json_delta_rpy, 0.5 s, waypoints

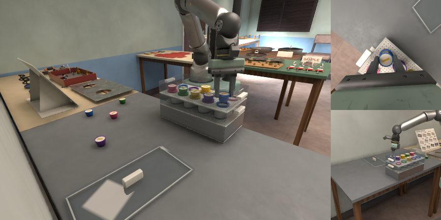R 477 383 177, 10 10 -99, 71 -70 0, 40. Base. Camera 1042 649 405, -64 -64 -43, -69 72 -4

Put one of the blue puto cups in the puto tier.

{"arm": {"position": {"x": 0.1, "y": 0.2, "z": -15.0}, "grip": 0.34}, "base": {"forward": 0.0, "left": 0.1, "turn_left": 0.0}}
